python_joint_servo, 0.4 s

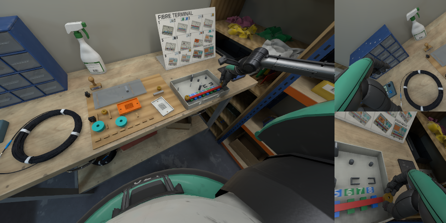R joints 44 91 -56 110 52 -53 63, 458 -469 955, 0 1 -100, 88 -47 0, 16, tips 15 33 124, 24 62 125, 6 64 125, -10 43 56, -22 42 51. L joints 94 86 -41 117 89 -105 37, 361 378 1302, 0 -1 -100, -99 -16 0, 96, tips 15 12 123, 21 -106 124, 4 -106 125, -13 -107 122, -28 -104 102. Torso joints 319. Base. Head -18 52. Camera 95 -23 1364, 54 -19 -82, -30 -95 2
right.servo_j([0.765, 1.593, -0.983, 1.918, 0.916, -0.920, 1.098])
right.gripper.move(0.016)
right.move_thumb(0.015, 0.033, 0.124)
right.move_index(0.024, 0.062, 0.125)
right.move_middle(0.006, 0.064, 0.125)
right.move_ring(-0.010, 0.043, 0.056)
right.move_little(-0.022, 0.042, 0.051)
left.servo_j([1.634, 1.502, -0.713, 2.036, 1.552, -1.837, 0.639])
left.gripper.move(0.096)
left.move_thumb(0.015, 0.012, 0.123)
left.move_index(0.021, -0.106, 0.124)
left.move_middle(0.004, -0.106, 0.125)
left.move_ring(-0.013, -0.107, 0.122)
left.move_little(-0.028, -0.104, 0.102)
torso.move(0.319)
base.move(0.000, 0.000, 0.000)
head.move(-0.307, 0.906)

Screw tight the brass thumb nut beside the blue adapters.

right.servo_j([0.771, 1.565, -0.972, 1.923, 0.875, -1.016, 1.202])
right.gripper.move(0.001)
right.move_thumb(0.017, 0.053, 0.116)
right.move_index(0.022, 0.052, 0.122)
right.move_middle(0.006, 0.054, 0.121)
right.move_ring(-0.010, 0.044, 0.056)
right.move_little(-0.021, 0.041, 0.051)
left.servo_j([1.634, 1.503, -0.713, 2.037, 1.553, -1.837, 0.640])
